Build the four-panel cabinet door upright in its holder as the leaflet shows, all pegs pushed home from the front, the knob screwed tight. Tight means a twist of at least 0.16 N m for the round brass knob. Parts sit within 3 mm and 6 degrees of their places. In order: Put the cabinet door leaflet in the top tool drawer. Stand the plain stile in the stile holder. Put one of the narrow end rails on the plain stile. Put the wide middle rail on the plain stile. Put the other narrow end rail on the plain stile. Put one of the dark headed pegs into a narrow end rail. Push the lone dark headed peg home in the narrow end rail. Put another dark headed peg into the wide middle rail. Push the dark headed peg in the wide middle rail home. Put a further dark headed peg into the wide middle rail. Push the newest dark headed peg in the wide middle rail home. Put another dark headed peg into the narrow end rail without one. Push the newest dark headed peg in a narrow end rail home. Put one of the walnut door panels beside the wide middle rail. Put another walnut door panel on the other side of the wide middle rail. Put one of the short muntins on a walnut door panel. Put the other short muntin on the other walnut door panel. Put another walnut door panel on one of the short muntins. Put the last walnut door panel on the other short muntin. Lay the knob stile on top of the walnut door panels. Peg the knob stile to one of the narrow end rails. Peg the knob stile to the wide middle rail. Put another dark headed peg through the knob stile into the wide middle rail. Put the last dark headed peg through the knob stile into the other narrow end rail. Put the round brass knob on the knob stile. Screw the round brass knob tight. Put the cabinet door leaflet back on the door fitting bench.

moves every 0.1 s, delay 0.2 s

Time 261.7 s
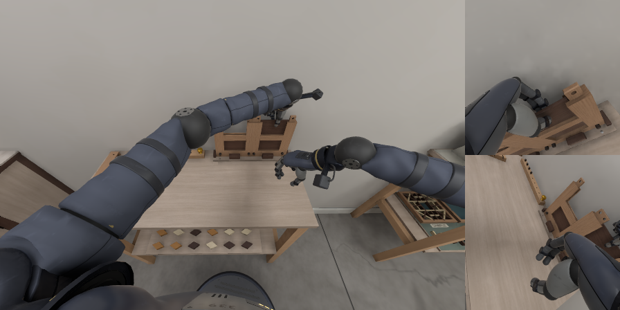C548 R546613326500600501430500571031t515524624i524570625m506570625r490540566l479539559e627559261 L547602392505600504505504400002t515463624i524446625m507445625r490458557l478459552e475558325 E512547

R456500499500508500500 Lt500502500i500498500m500498500
R445500500500510500500e467503544 L499499501t500503500i500497500m500496500e500495500
R439500500500511500500 L499488500t500504500i500496500m500495500
R438499499500512500500 L499476497t500505500i500494500m500494500r500501504l501502502
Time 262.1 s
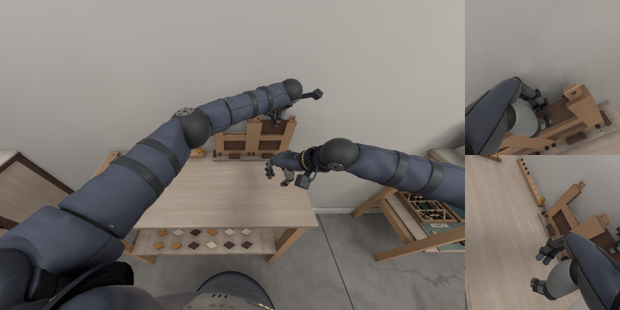C548 R534613326500600500435500576031t515524624i524570625m506570625r490540566l479539559e622560270 L547602392505600504505504400005t515464625i524445625m507444625r490458557l478459552e474558325 E512547

R440499499500512500500 L500473483t500503500i500495500l501502503
R444499499501511500500 L499476469499501499500l501501506e483486507
R455499499501509500500 L493482463497503498500r500500502e471487508
R467500499500506500500e464500517 L485490464493505497500i500499500r500500502l500500503
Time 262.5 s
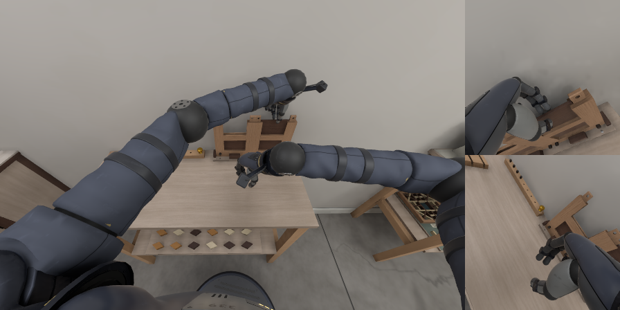C548 R508613326500600500449500586031t515524624i524570625m506570625r490540566l479539559e601563291 L547594388506600504505504400016t515469624i524439625m507437625r490459560l479461554e473553325 E512547

R483500499500503500500e481499508 L472501474487509493500r500500502l500500502
R495499500 L460507484483513489500r500500502
L449513486480515485500r500500502
L444514485480515482500r500500502
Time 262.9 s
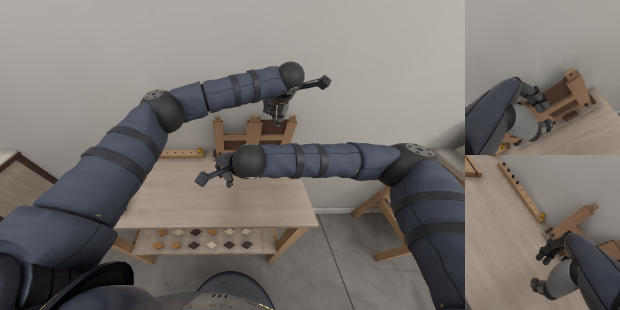C548 R493612326500600500458500591031t515524624i524570625m506570625r490540566l479539559e585564299 L541589374512599494497494400018t515469625i524437625m507437625r490459563l479461559e457551330 E512547

L439516483482513479500
L437516481484510477500r500501501
L436516480487507477500
L437516479490503478500
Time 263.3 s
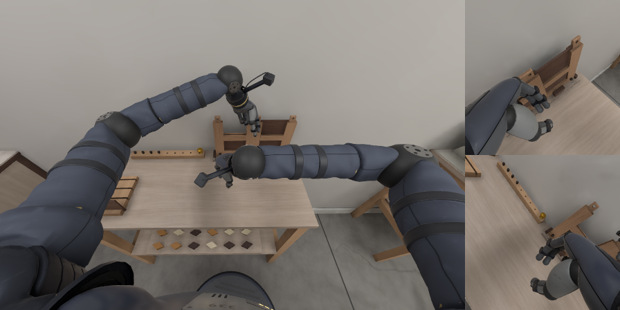C548 R493613326500600500458500591031t515524624i524570625m506570625r490540566l479539559e585564299 L515596365534585460469470410018t515469625i524437625m507437625r490459565l479461560e416569324 E512547

R501500500 L438516479493499479500
L437516478496496480500
L437516477498492483500
L437515477500489487500
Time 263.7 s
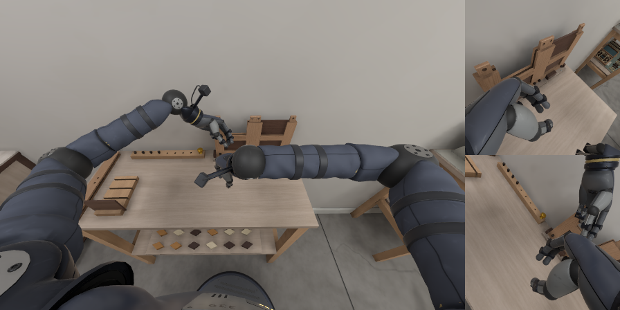C548 R493613326500600500458500591031t515524624i524570625m506570625r490540566l479539559e585564299 L492601357555567449457470415018t515469625i524437625m507437625r490460566l479461560e394577309 E512547

L438515477503487490500
L440514476505486494500
L445513477506486499500
L448512479506486502500e486438462
